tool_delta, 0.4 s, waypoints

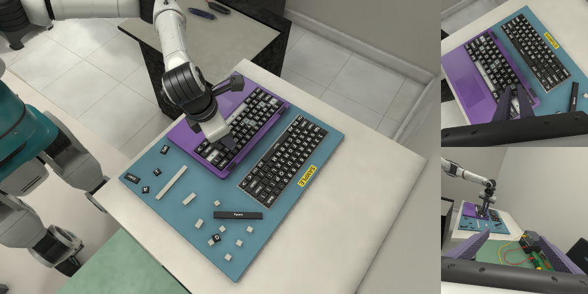R -424 442 -30, 93 19 31, 35 -29 -89, 128. L 6 631 396, 31 94 14, 42 0 -91, 16. Base. Camera 1559, -2 86 51, 100 2 0

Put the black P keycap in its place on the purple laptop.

R500500500 L510493514512500467498 B499500500
